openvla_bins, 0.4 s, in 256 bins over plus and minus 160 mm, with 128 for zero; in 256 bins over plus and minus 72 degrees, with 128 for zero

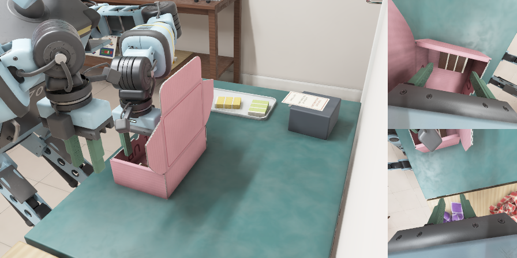R -185 58 646, 5 84 54, 90 19 -38, 36. L -114 60 870, 7 84 54, -90 -18 40, 88. Base. Camera 583, -5 -84 -54

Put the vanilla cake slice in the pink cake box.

128 128 128 128 128 128 83 143 71 162 128 128 128 205 128 128 128
